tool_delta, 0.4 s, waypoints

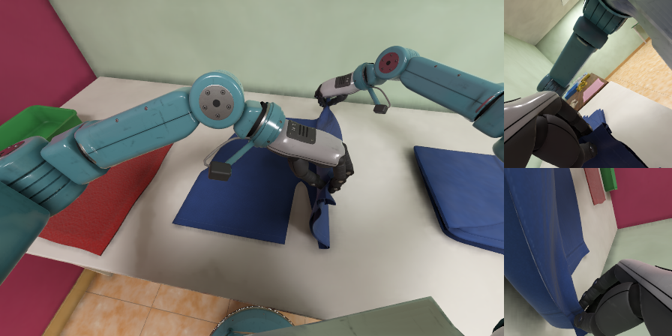R 245 384 570, 13 85 51, -97 1 23, 2, tips 14 38 124, 21 55 125, 4 55 125. L 123 289 186, 39 92 -8, -90 39 18, 0, tips 11 -44 121, 18 -56 125, 4 -57 125. Base. Head -10 52. Camera 1288, 0 79 62, 100 0 0

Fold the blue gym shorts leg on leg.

R500471500500500500498t502515495i499490496m500496498 L500473511500500500500t509476488i502520491m500510495 B510526500
